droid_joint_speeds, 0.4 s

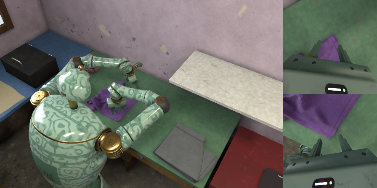R joints 116 20 -98 120 -115 94 26, 412 -23 76, 6 6 -100, 71 -70 0, 54. L joints 113 13 -100 71 -107 74 -4, 668 10 88, 29 -26 -92, -66 -75 0, 54. Torso joints 193. Base. Camera -346 -727 1296, 57 40 -72, 57 -82 0

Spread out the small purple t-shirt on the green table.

[-0.19, -0.09, -0.16, -0.08, -0.14, -0.10, 0.06, 0.51, -0.22, -0.25, -0.05, -0.39, 0.01, -0.08, -0.12, 0.51, 0.000, 0.000, 0.000, 0.000]
